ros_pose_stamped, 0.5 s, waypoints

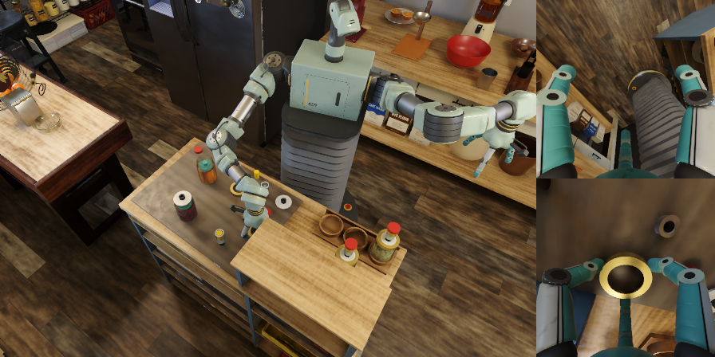R 557 -111 24, 0 0 -100, -88 48 0, 68, tips 0 -42 146, 36 21 146, -37 20 146. L 163 587 281, 0 0 -100, 96 -27 0, 142, tips 0 82 147, 71 -41 147, -71 -41 147. Base. Camera 1181 175 1221, -58 -22 -79, -34 94 -1
right_pose: {position: {x: 0.5573, y: -0.1105, z: 0.0241}, orientation: {x: -0.510, y: 0.860, z: 0.000, w: 0.000}}
right_gripper: {position: 0.0679}
right_thumb: {thumb_x: 0.0000, thumb_y: -0.0419, thumb_z: 0.1461}
right_index: {index_x: 0.0364, index_y: 0.0210, index_z: 0.1460}
right_middle: {middle_x: -0.0367, middle_y: 0.0205, middle_z: 0.1462}
left_pose: {position: {x: 0.1635, y: 0.5868, z: 0.2807}, orientation: {x: 0.796, y: 0.605, z: 0.000, w: 0.000}}
left_gripper: {position: 0.1421}
left_thumb: {thumb_x: 0.0000, thumb_y: 0.0820, thumb_z: 0.1466}
left_index: {index_x: 0.0711, index_y: -0.0410, index_z: 0.1465}
left_middle: {middle_x: -0.0711, middle_y: -0.0410, middle_z: 0.1465}
base: {forward: 0.0000, left: 0.0000, turn_left: 0.000}

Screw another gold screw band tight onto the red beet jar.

right_pose: {position: {x: 0.5569, y: -0.1108, z: 0.0477}, orientation: {x: -0.511, y: 0.860, z: 0.000, w: 0.000}}
right_gripper: {position: 0.0529}
right_thumb: {thumb_x: 0.0000, thumb_y: -0.0124, thumb_z: 0.1353}
right_index: {index_x: 0.0008, index_y: 0.0003, index_z: 0.1293}
right_middle: {middle_x: -0.0003, middle_y: 0.0001, middle_z: 0.1293}
left_pose: {position: {x: 0.1635, y: 0.5866, z: 0.2807}, orientation: {x: 0.796, y: 0.605, z: 0.000, w: 0.000}}
base: {forward: 0.0001, left: 0.0006, turn_left: 0.000}
